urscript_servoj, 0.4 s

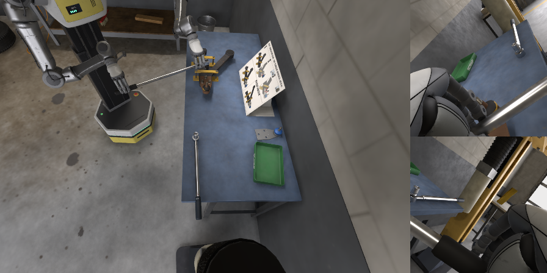R joints 16 17 -64 116 -40 -97 81, 504 -60 157, 40 -6 -91, 87 -30 40, 20, tips 15 30 134, 25 65 136, 6 66 135, -10 67 131. L joints 26 71 -49 112 28 -36 47, 639 368 186, 21 0 -98, -93 32 -20, 7, tips 17 -38 133, 25 -61 135, 5 -62 135, -11 -69 131. Torso joints 873. Base. Camera 1351 -324 1025, -32 39 -87, 69 72 7
servoj([0.2724, 0.2978, -1.1106, 2.0243, -0.6919, -1.6904, 1.4064]) # right
rq_move(207) # right
set_thumb([0.015, 0.030, 0.134]) # right
set_index([0.025, 0.065, 0.136]) # right
set_middle([0.006, 0.066, 0.135]) # right
set_ring([-0.010, 0.067, 0.131]) # right
servoj([0.4506, 1.2365, -0.8601, 1.9488, 0.4802, -0.6364, 0.8263]) # left
rq_move(238) # left
set_thumb([0.017, -0.038, 0.133]) # left
set_index([0.025, -0.061, 0.135]) # left
set_middle([0.005, -0.062, 0.135]) # left
set_ring([-0.011, -0.069, 0.131]) # left
set_torso([0.873])
set_base([0.000, 0.000, 0.0000])

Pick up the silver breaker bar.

servoj([0.0793, 0.0951, -1.1941, 1.9411, -1.0016, -1.8458, 1.4355]) # right
rq_move(244) # right
set_thumb([0.017, 0.063, 0.121]) # right
set_index([0.021, 0.046, 0.128]) # right
set_middle([0.006, 0.058, 0.131]) # right
set_ring([-0.010, 0.062, 0.129]) # right
servoj([0.5147, 1.2898, -0.9841, 1.9064, 0.6448, -0.4264, 0.6137]) # left
rq_move(255) # left
set_thumb([0.014, -0.067, 0.120]) # left
set_index([0.022, -0.044, 0.128]) # left
set_middle([0.005, -0.054, 0.131]) # left
set_ring([-0.011, -0.065, 0.129]) # left
